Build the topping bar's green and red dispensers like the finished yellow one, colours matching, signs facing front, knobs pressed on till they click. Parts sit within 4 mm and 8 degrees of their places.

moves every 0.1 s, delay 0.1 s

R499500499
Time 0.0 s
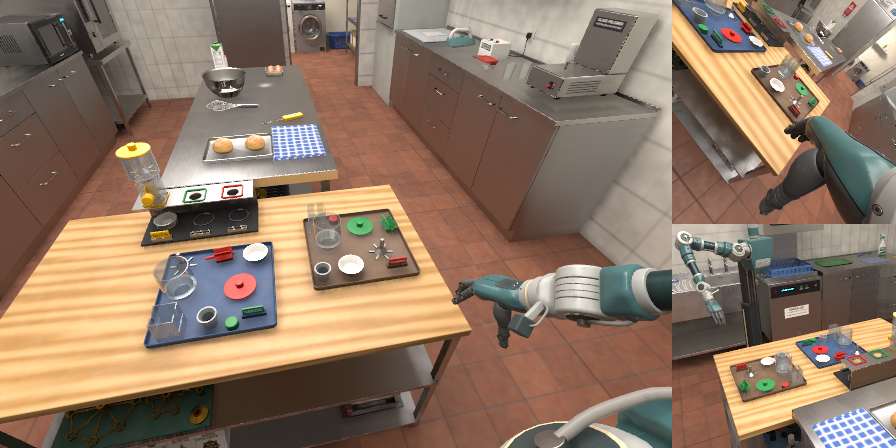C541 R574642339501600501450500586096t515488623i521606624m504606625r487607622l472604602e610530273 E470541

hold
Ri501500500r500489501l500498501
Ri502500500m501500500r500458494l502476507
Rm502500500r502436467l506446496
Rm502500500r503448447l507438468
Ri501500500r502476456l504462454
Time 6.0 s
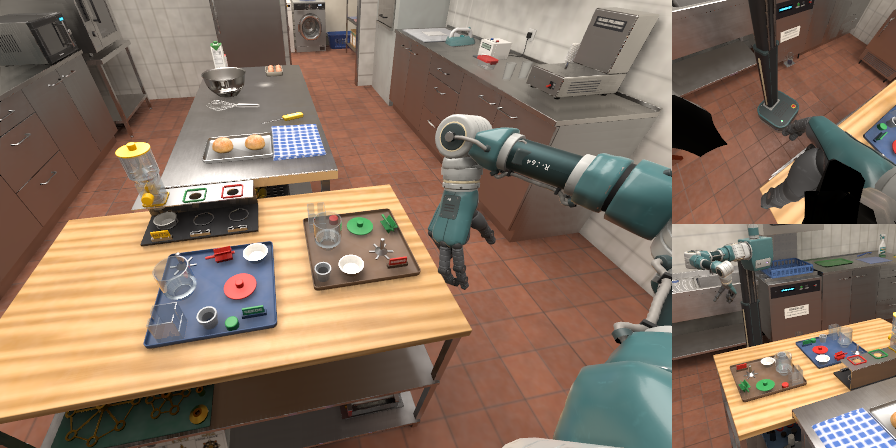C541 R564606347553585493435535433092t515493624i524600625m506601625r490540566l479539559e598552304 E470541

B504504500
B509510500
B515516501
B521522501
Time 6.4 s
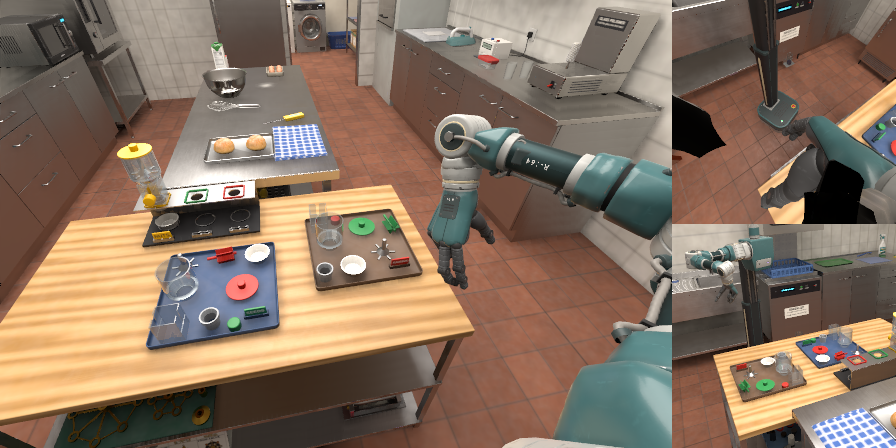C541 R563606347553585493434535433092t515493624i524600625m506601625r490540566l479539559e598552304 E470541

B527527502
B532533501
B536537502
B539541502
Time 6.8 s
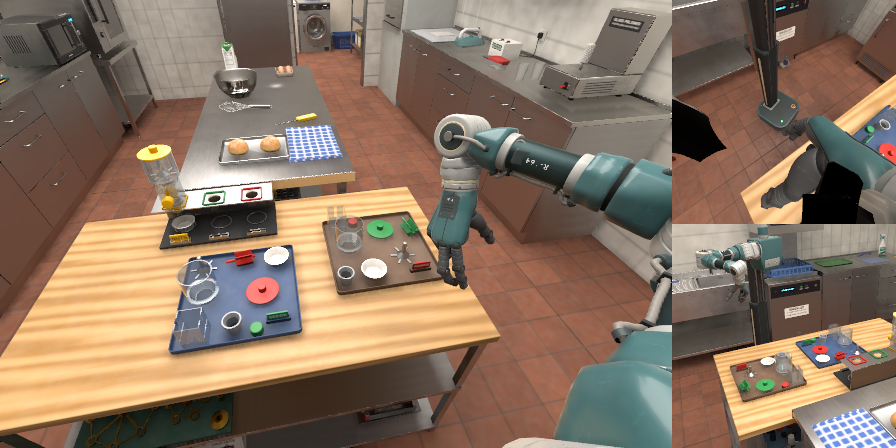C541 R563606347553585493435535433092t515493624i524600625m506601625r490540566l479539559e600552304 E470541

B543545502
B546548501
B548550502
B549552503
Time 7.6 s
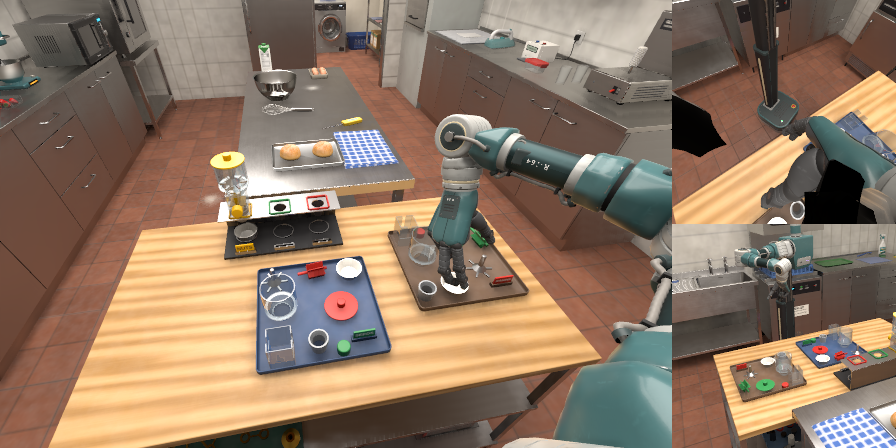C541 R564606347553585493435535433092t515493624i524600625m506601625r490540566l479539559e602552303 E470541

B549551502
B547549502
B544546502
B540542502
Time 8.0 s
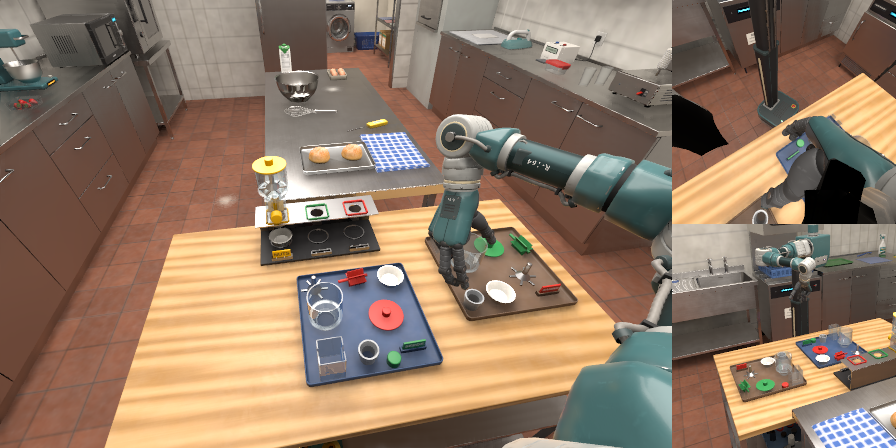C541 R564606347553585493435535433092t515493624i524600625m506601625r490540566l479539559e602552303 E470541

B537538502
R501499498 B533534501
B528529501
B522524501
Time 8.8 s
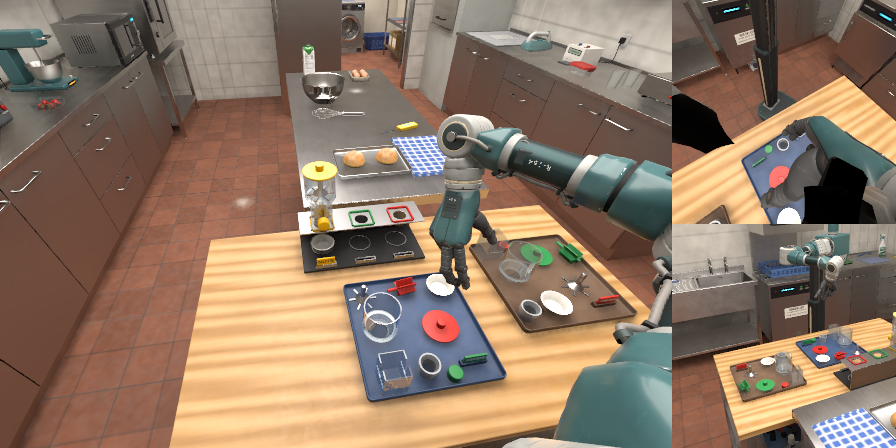C541 R565605347553585493435535433092t515493624i524600625m506601625r490540566l479539559e600553304 E470541

hold
hold
hold
hold
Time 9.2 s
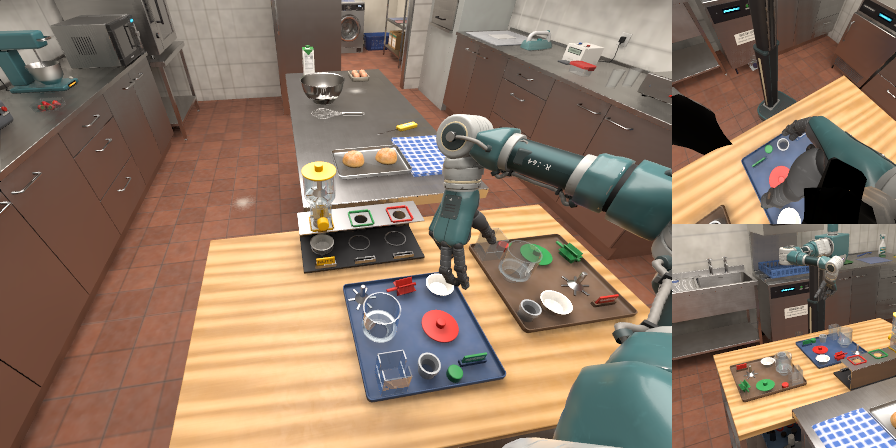C541 R564606347553585493434535433092t515493624i524600625m506601625r490540566l479539559e598553304 E470541

hold
hold
hold
hold
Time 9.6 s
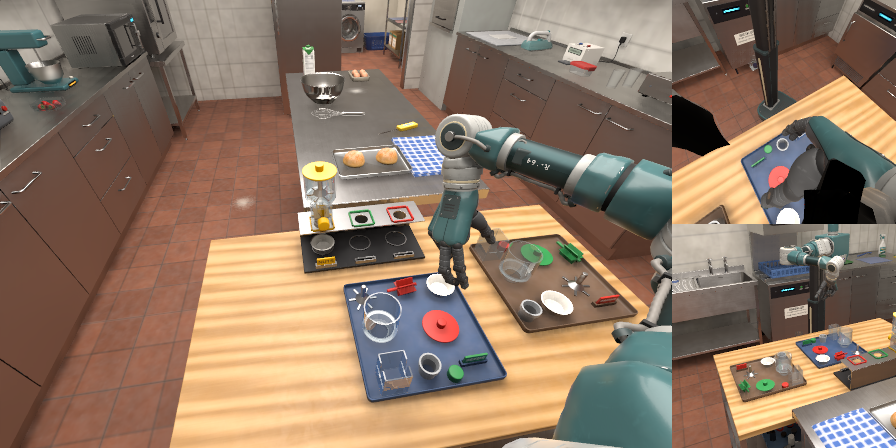C541 R564606347553585493435535433092t515493624i524600625m506601625r490540566l479539559e598552304 E470541

R499503498e500503501
R499508498e499509501
R499515498e500515500
R500520499e500519500
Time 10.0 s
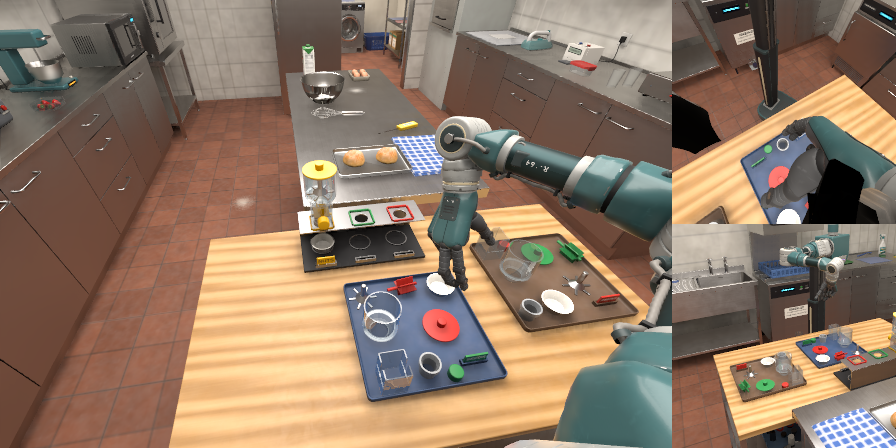C541 R564606347553585493435535433092t515493624i524600625m506601625r490540566l479539559e598552304 E470541

R500523499e499520501
R500523498e499520501
R499519498e500520500
R499518498e500521500
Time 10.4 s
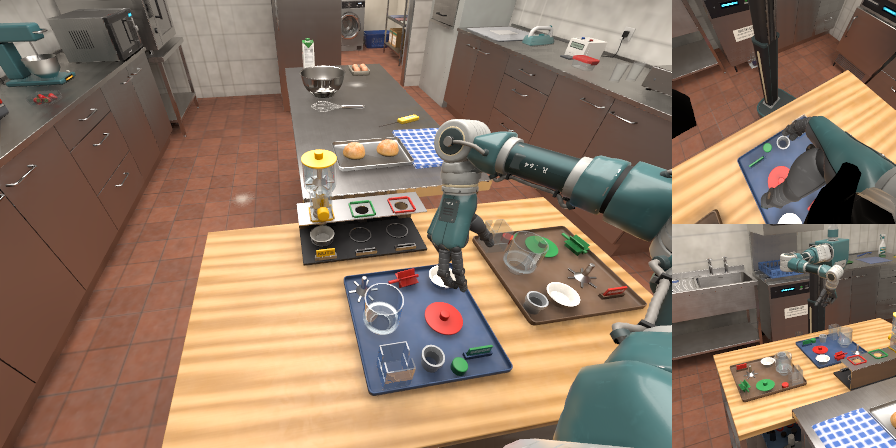C541 R564608347553585493435535433092t515493624i524600625m506601625r490540566l479539559e598552304 E470541

R499519498e500522500
R500521499e500522500
R500521499e500521500
R499520499e500520500
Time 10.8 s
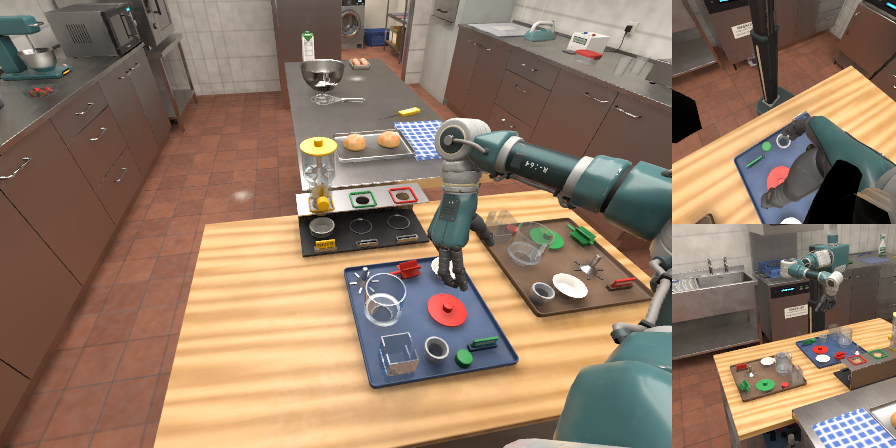C541 R564607347553585493435535433092t515493624i524600625m506601625r490540566l479539559e598552304 E470541

R499520498e500520500
R499519498e500520500
R500519498e500520500
R500517498e500520500
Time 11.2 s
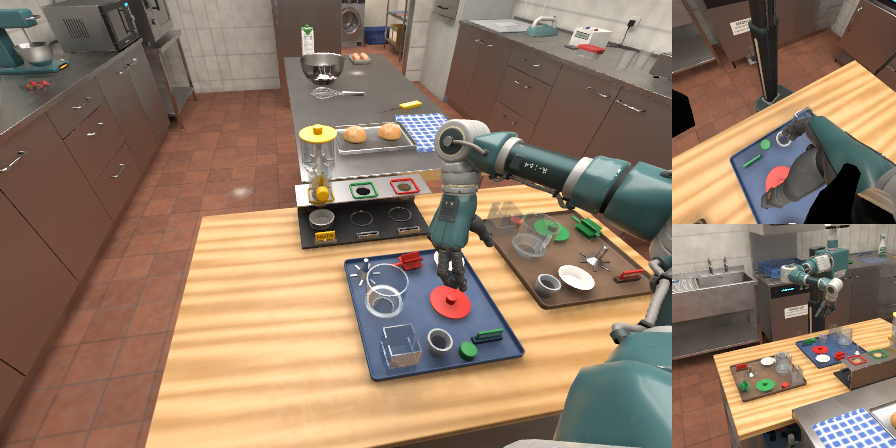C541 R564608347553585493435535433092t515493624i524600625m506601625r490540566l479539559e598552304 E470541

R500519498e500520500
R499519499e500520500
R499520499e499520501
R500518499e500520500
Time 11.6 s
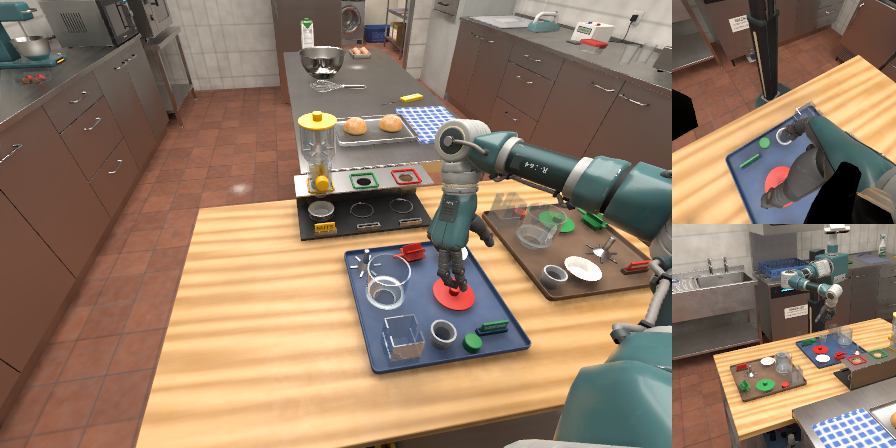C541 R564607347553585493435535433092t515493624i524600625m506601625r490540566l479539559e598552304 E470541

R500516498e500520500
R500512498e500519500
R499507498e500512500
hold
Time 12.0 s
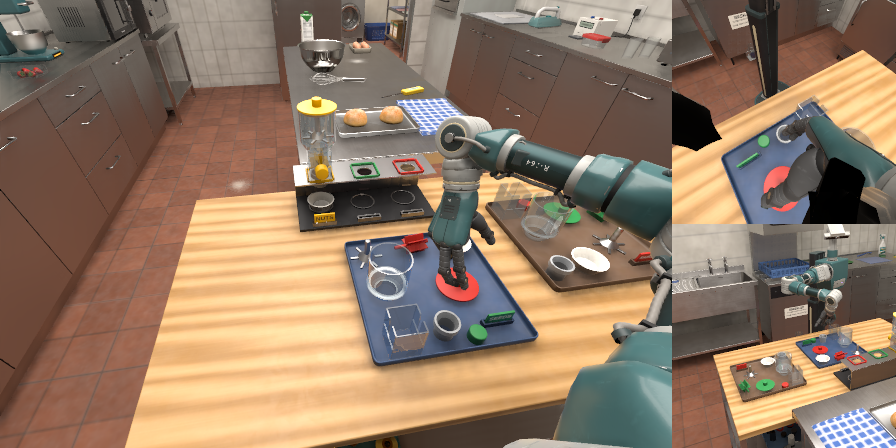C541 R564606347553585493435535433092t515493624i524600625m506601625r490540566l479539559e598552304 E470541

hold
hold
hold
R502503507501497500500
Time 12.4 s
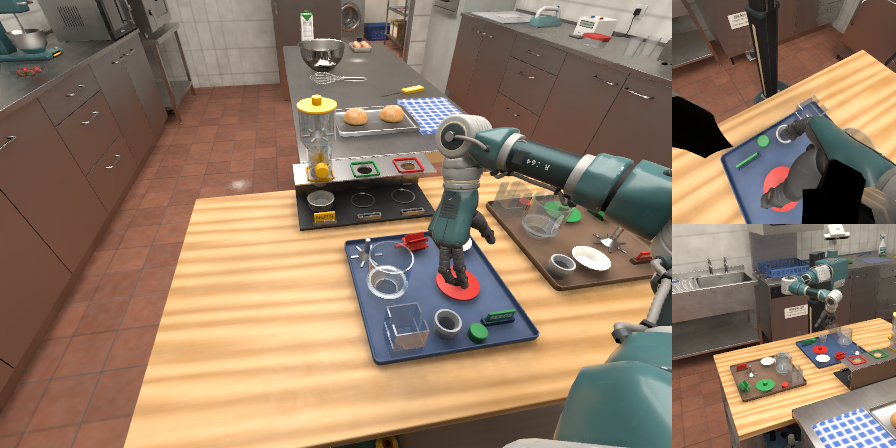C541 R564606347553585493435535433092t515493624i524600625m506601625r490540566l479539559e598553304 E470541

R503506516503494499500
R504509525503490498500
R504510531502485498500
R504512539500479497500
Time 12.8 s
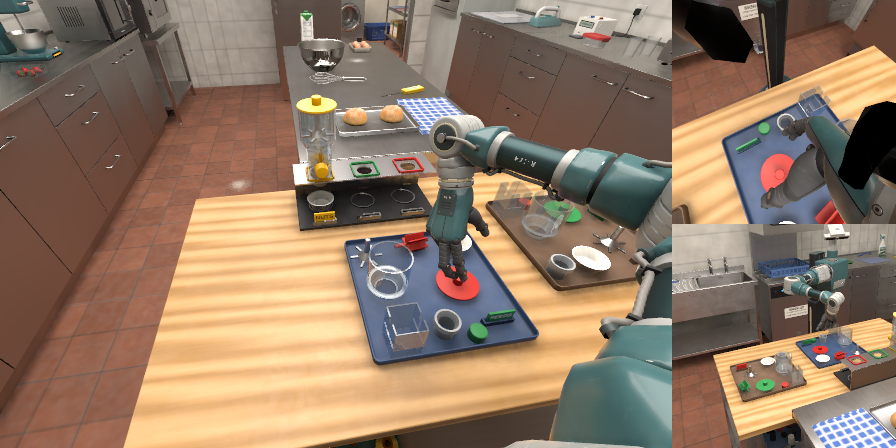C541 R565609355554584501443538427092t515494624i524600625m506601625r490540566l479539559e595552308 E470541

R505512544498475495500
R507509546495472493500
R509506544492470492500e455497529
R511506539490470492500
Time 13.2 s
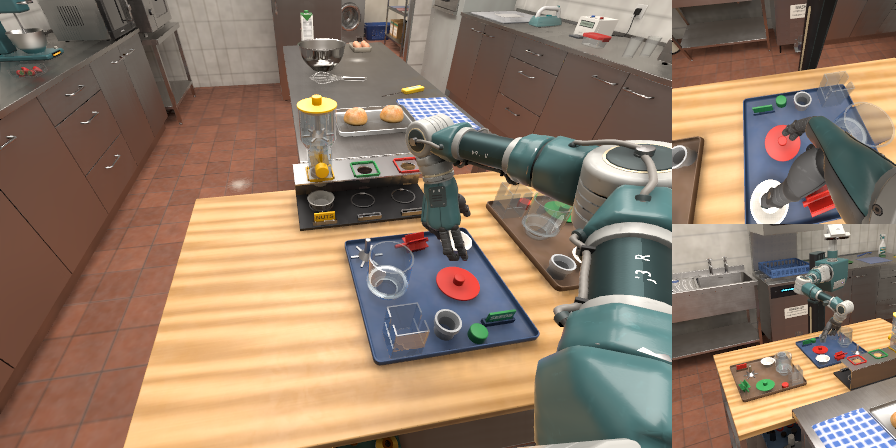C541 R568613375557580516475536410092t515494624i524600625m506601625r490540566l479539559e581550319 E470541

R512508534489471491500
R513514528487472490500
R512517523487472490500
R509519515488475491500
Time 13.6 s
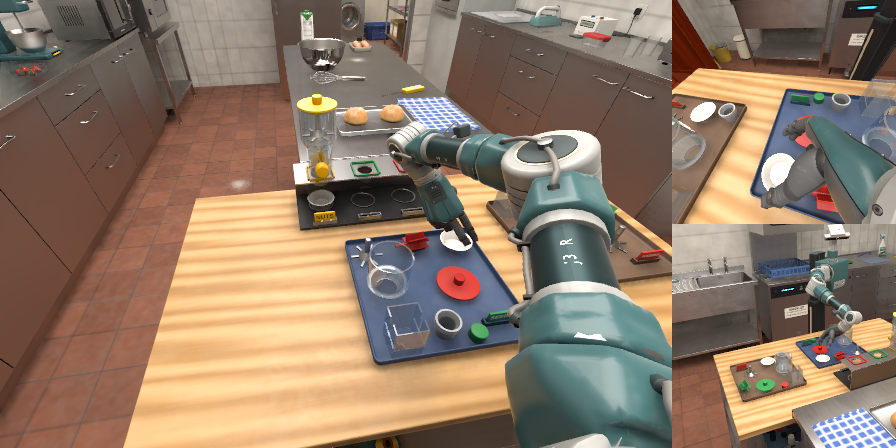C541 R574618389558577526517519403092t515494624i524600625m506601625r490540566l479539559e565552328 E470541

R506518508490480492500
R503511502494488495500
hold
R500499498
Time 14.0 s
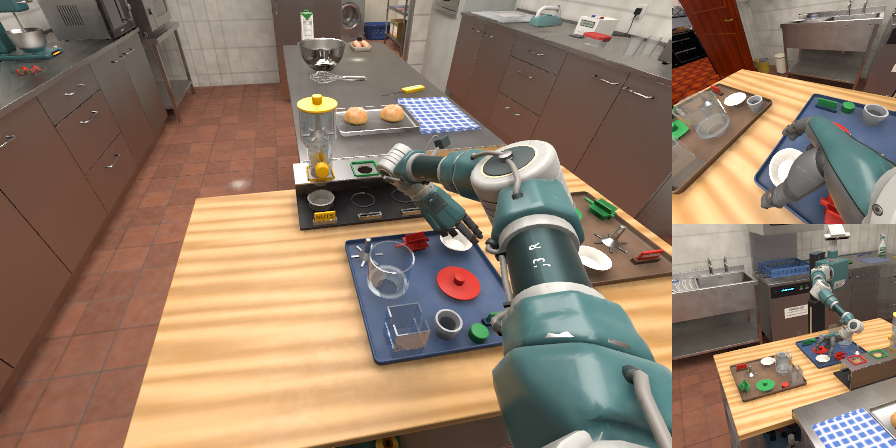C541 R576624393558575530541505409092t515494624i524600625m506601625r490540566l479539559e558556330 E470541

hold
hold
R498501495
R496503492
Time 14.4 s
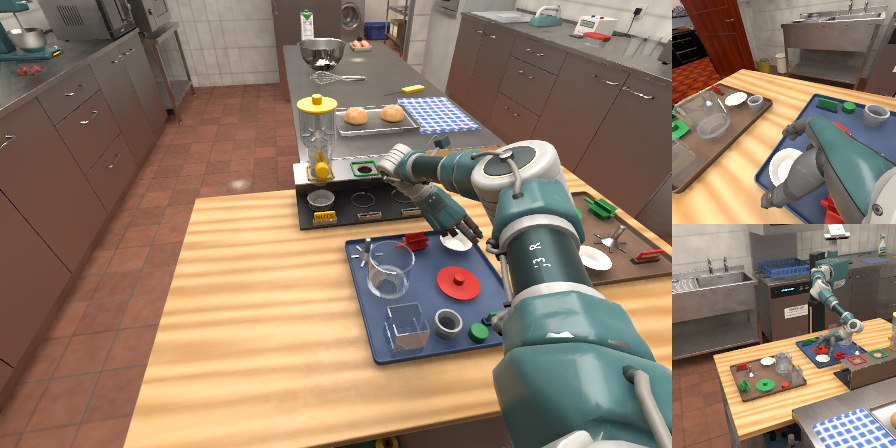C541 R576624393558575531541505409092t515494624i524600625m506601625r490540566l479539559e558556330 E470541

R496507491
R496511492
R498517494
R498520496
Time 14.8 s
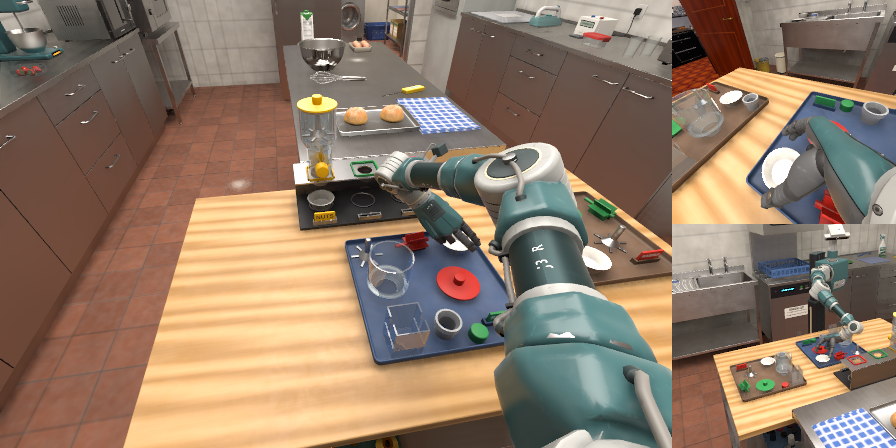C541 R574628390558575531541505409092t515494624i524600625m506601625r490540566l479539559e559557330 E470541

R499518497
R499513498t500503500i500497500m500497500
R500508498t500505500i500495500m500495500
R500504498t500505500i500495500m500495500
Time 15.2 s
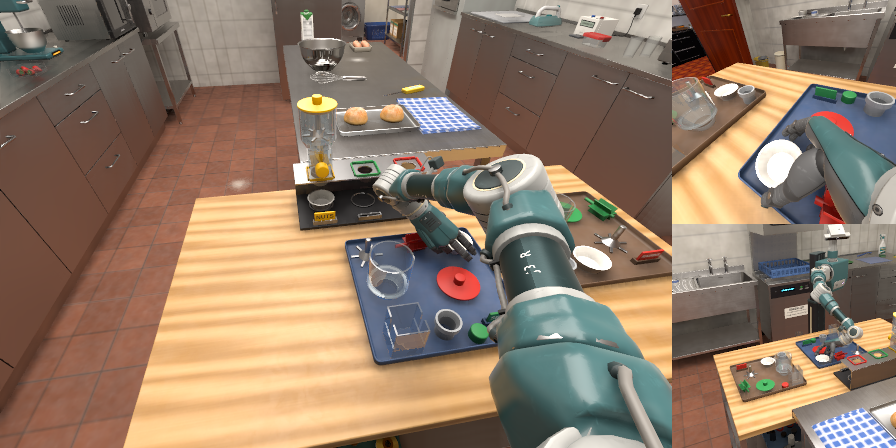C541 R574635390558575531541505409089t515495624i523598626m506599625r490540566l479539559e557561330 E470541

Rt500505500i500496500m500495500
Rt499500500i500495500m500495500
Rm500495500
R500499498i500495500m500495500
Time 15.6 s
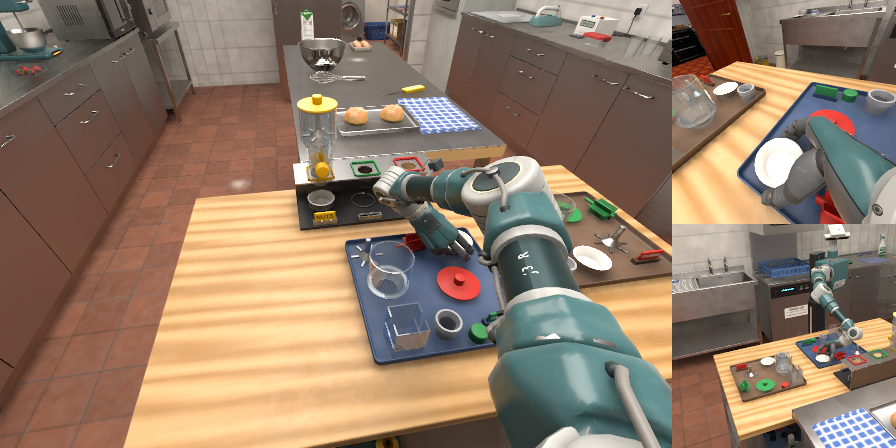C541 R574636390558575531541505409081t516497624i523592625m506593625r490540566l479539559e557562330 E470541

Ri500495500m500495500
Rm500495500
Ri500495500m500495500
Ri500495500m500495500
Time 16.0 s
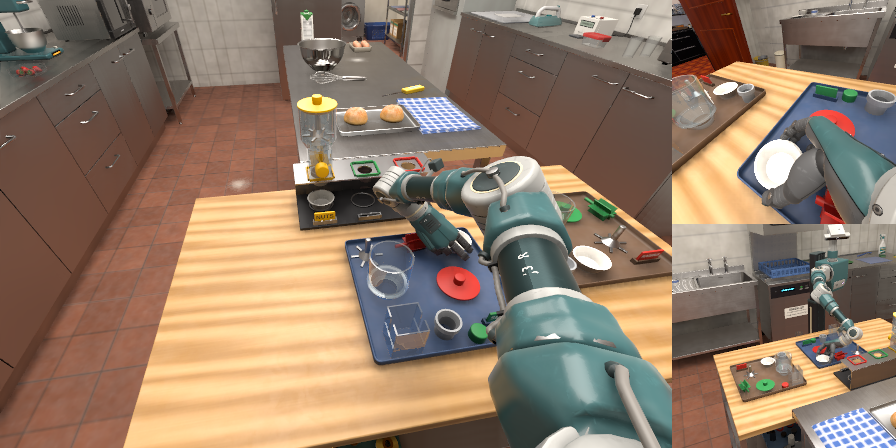C541 R574636390558575531541505409075t515496624i523587625m506587625r490540566l479539559e557562331 E470541

Ri500495500m500495500
R499500498i501500500m500495500
Ri500501500m500495500
Rm500495500
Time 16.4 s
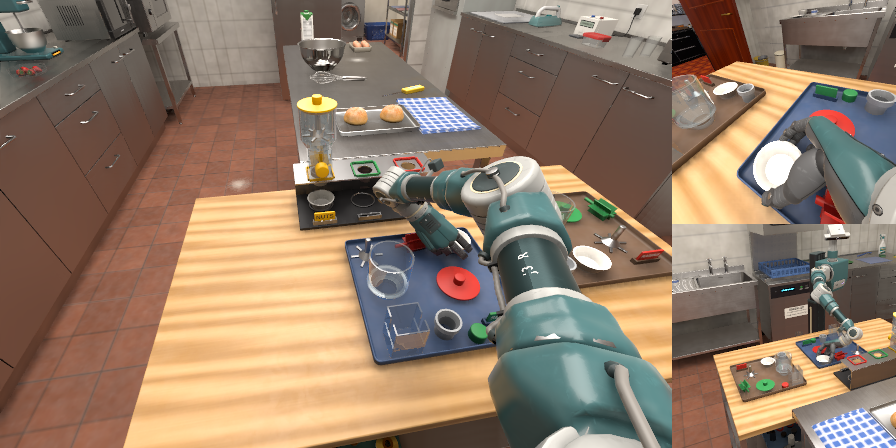C541 R574636390558575531541505409071t515496624i524584625m506580625r490540566l479539559e557562331 E470541

Rm500495500
Rt499506501i500498500m500499500
R500497499t499511501i500496500m500498499r500500497l500501498
R500490499t500515502i500494500m500496499l501500497
R500480498t500513501r500500497l501500497
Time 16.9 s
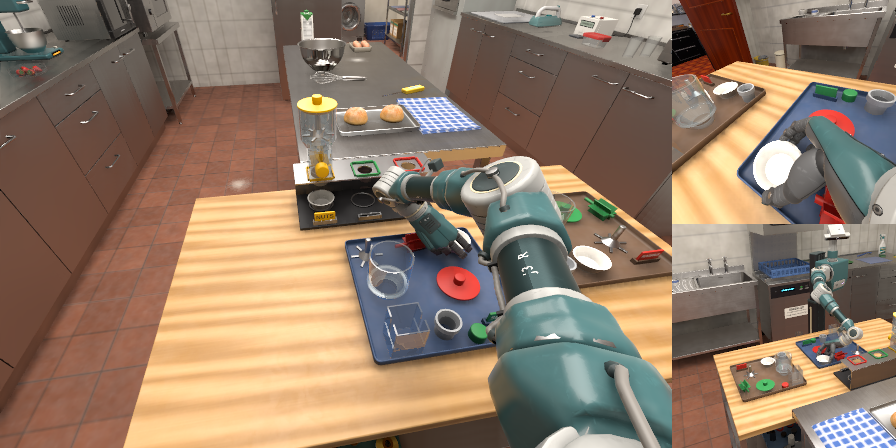C541 R574635390558575531541505409069t515497624i524583625m506579625r490540565l479539558e557562330 E470541

R498473500501493499500t501512501i500494500m500493499r500500497l501500498
R496470503503486499500r500500497l500500498
R493471506503482499500m500493498r500500497l500500498
R490472509503481499500r500500497l500500498
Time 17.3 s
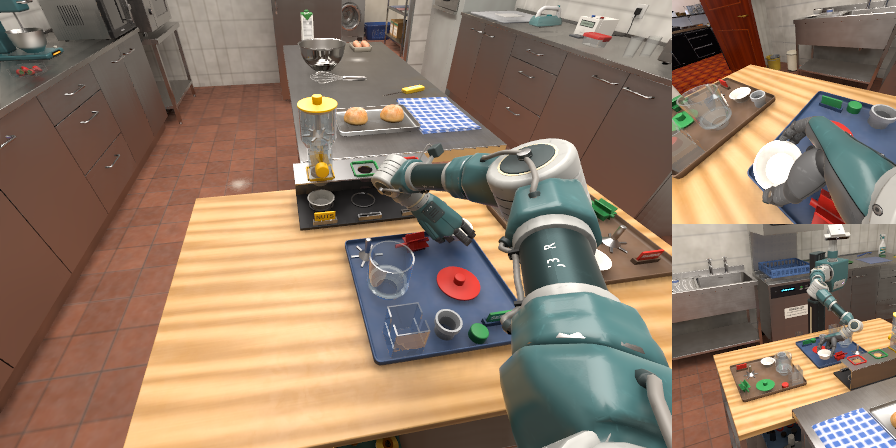C541 R573625392554574540553507415068t515499625i524583626m506579626r490540561l479539555e562555329 E470541

R487474512503480498500
R484476512503481498500r500501497l500501498
R480479511503481498500
R475482510503480499500
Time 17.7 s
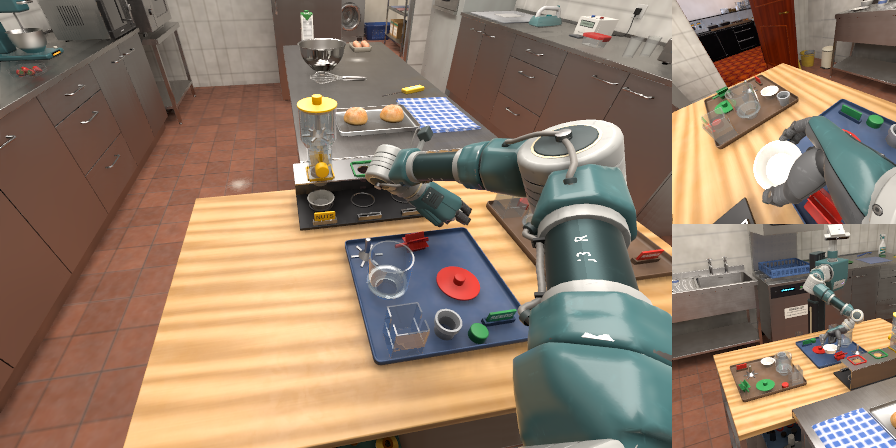C541 R567614398542571556574509433068t515498624i524583626m506579625r490541558l479540553e568548326 E470541

R471488507503480499500t501512501r500501498l500501499e505500498
R469492506502480499500e506507498
R468498506502480499500e502507500
R467503508502480499500m500494499r499502499l500501499e496502502
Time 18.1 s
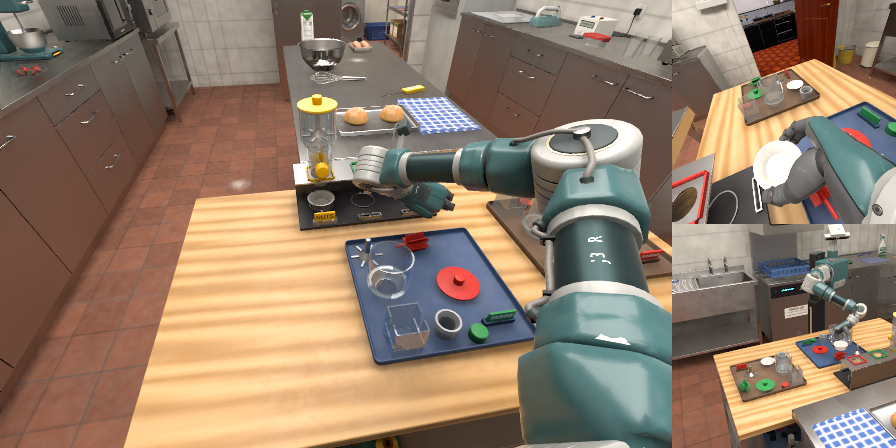C541 R554610402525569568590509458068t515498625i524583626m506579625r490542556l478541551e570547325 E470541

R468509509502480499500e493504504
R469513510501480499500e496511503
R472517511501480499500e496512503
R474520513501480499500e495511503
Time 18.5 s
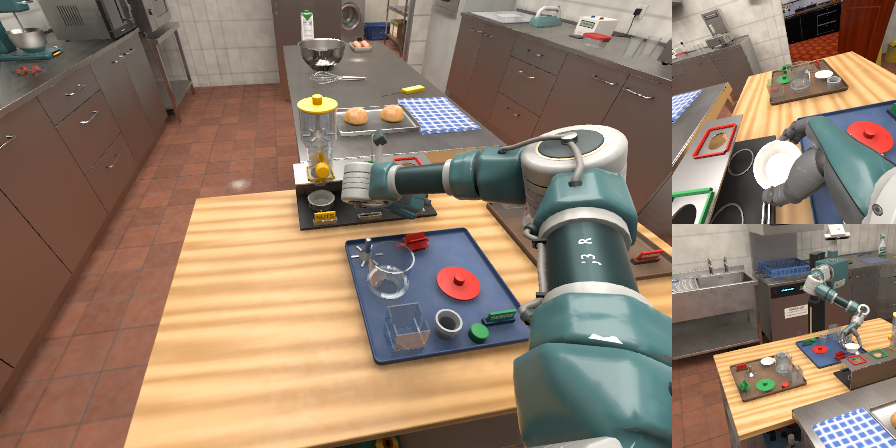C541 R540614407506567574599508485068t515499625i524583626m506579625r489543556l478542551e569549326 E470541

R476521514501481499500
R478521514500482499500
R483517514500485499500
R488511513500488499500
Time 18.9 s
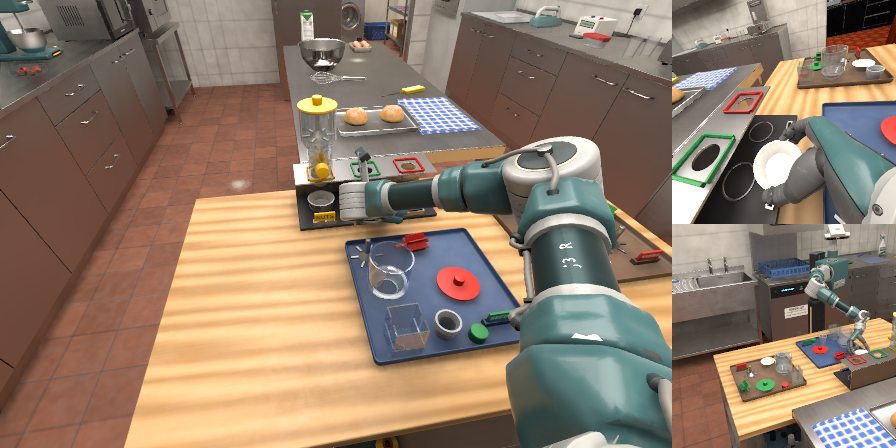C541 R530624414487567573599506512068t515499625i524583626m506579625r489543556l478542551e566553328 E470541

R495506507500493499500
R498501502
hold
hold
R496502506
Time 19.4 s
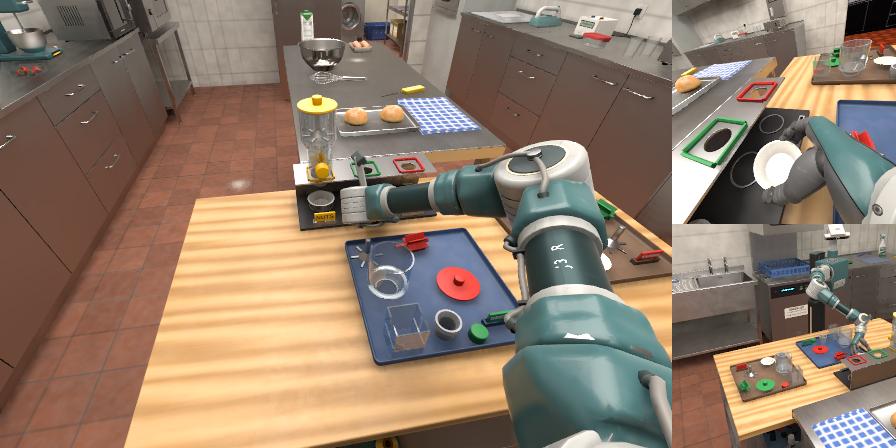C541 R527626417482567572598505520068t515499625i524583626m506579625r489543556l478542551e564555328 E470541

R493505514
R491507519
R491506519
R493504519
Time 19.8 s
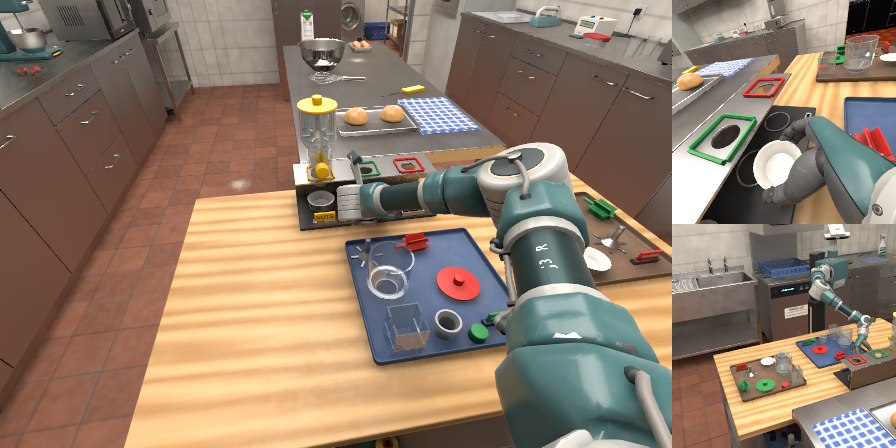C541 R525628422482567572598505520068t515499625i524583626m506579625r489543556l478542551e559557330 E470541

R495503519t502512501i499494499
R497503519
R497503519
R497502513
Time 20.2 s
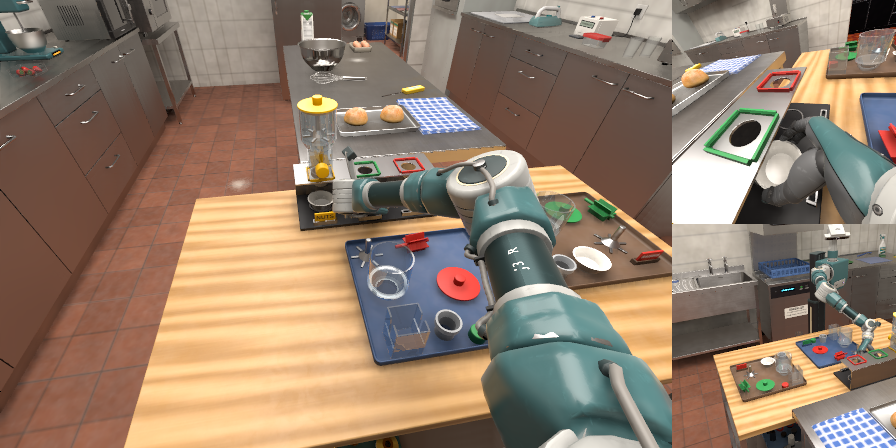C541 R523631431482567572598505520068t516499625i523583625m506579625r489543556l478542551e551561332 E470541

R498502507
R499502503
R499502502
hold
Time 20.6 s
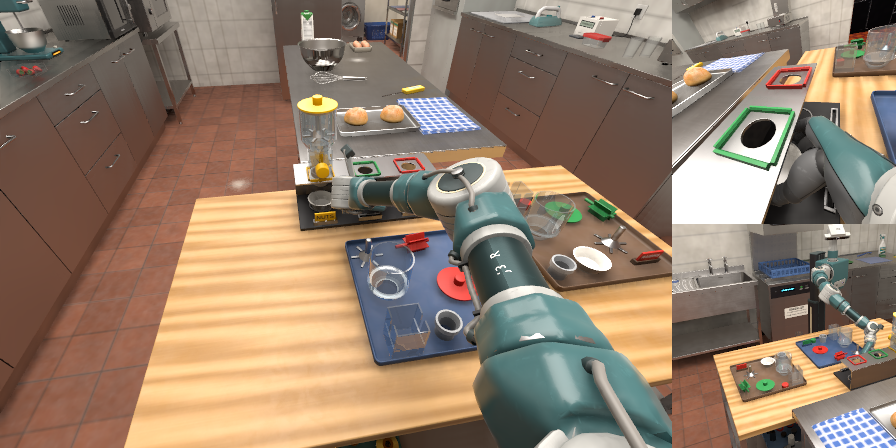C541 R522632435482567572598505520068t517499625i523583625m506579625r489543556l478542551e546564333 E470541

R500499499
Rt499512501
hold
hold
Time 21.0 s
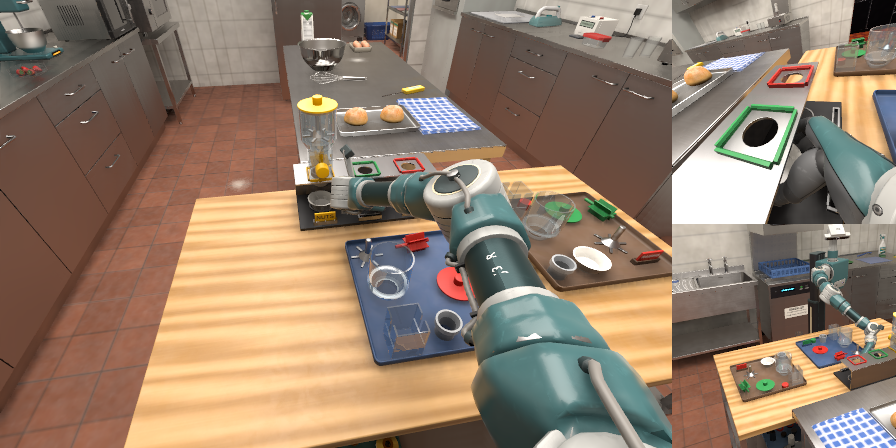C541 R522633436482567572598505520068t516499625i523583625m506579625r489543556l478542551e545564333 E470541

hold
hold
R500498498
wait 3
R500499498t500506501i500497500m500497500
R500500498t500501500i500499500m500499500
Rt500499500i500501500m500501500
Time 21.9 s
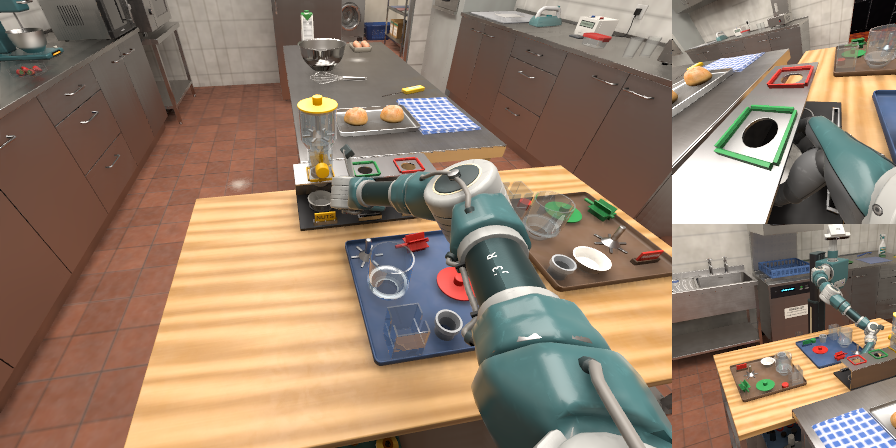C541 R522632436482567572598505520068t516498625i523583625m506579625r489543556l478542551e545564333 E470541

Rt500499500i500502500m500502500
Rt500498500i500503500m500503500
R500498497t500498500i500503500m500503500
R501496489t500493499i500512500m500512500r500498504l501499503
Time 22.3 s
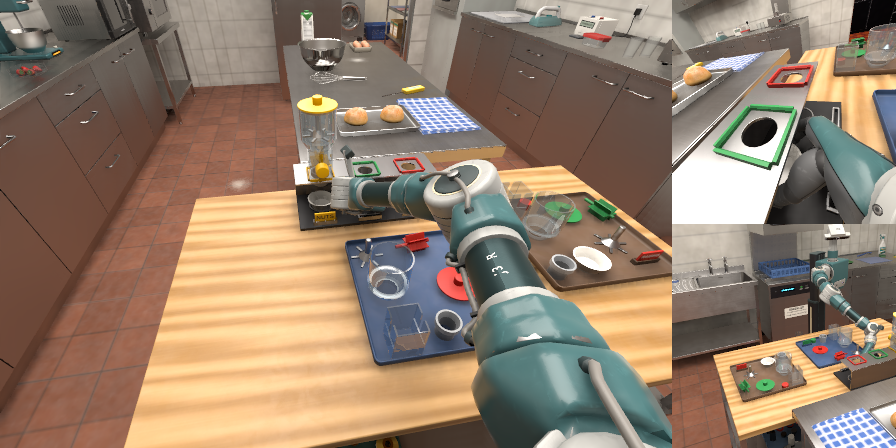C541 R522633436482567572598505520072t515496624i524585625m506581626r489543556l478542551e545564333 E470541

R503494480t500495499i500512500m500516499l500499503
R505492470t500498500m500513500r500498507l501498506
R506490462t500506501i500495500m500495500r500499508l501498507e531482493
R509485457499497498500t500512501i500488500m500488500
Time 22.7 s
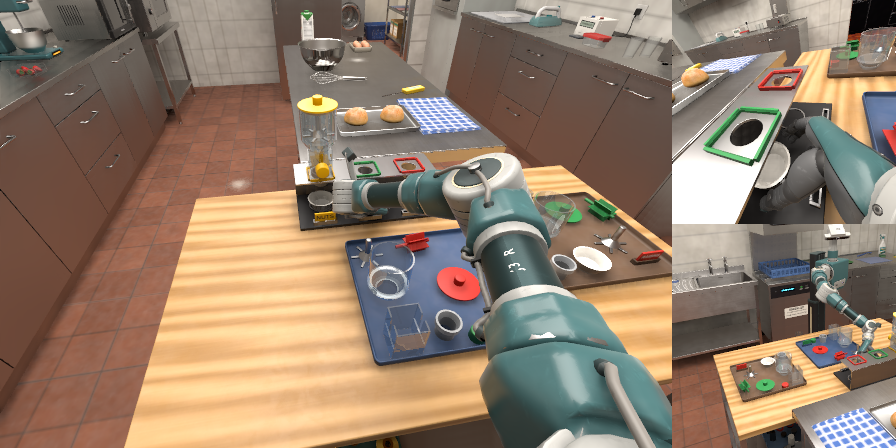C541 R523631429482567572598505520092t515490624i524598625m506596625r490541560l478540554e552561332 E470541

R512480455498493496500t500513500i500488500
R516475456496489493500t500511500i500488500m500489500
R519471460495486490500t500511500i500488500m500488500e552491474
R522469463495484489500t500512500i500488500m500488500
